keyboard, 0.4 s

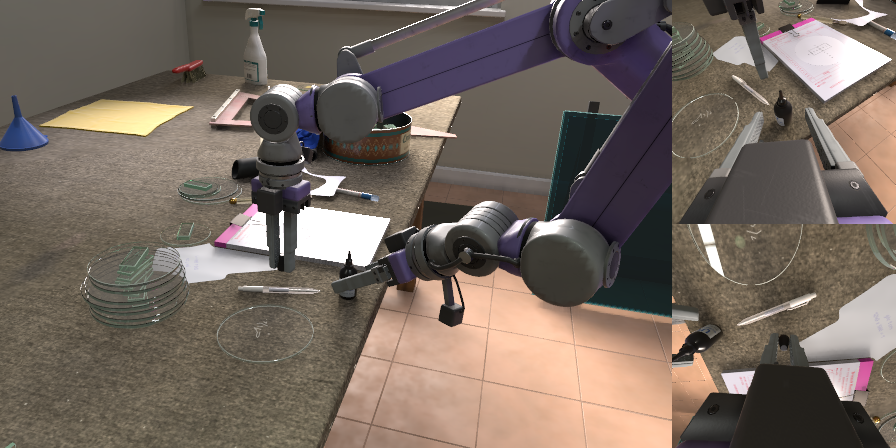R -73 451 798, 0 100 0, -89 0 46, 16. L 43 442 740, -57 58 58, 71 -1 71, 62. Camera 481, 1 43 90, 100 -3 0

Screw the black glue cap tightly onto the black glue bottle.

R> d40 r55 s18 q14 x15 L> a9 f9 w9 x13
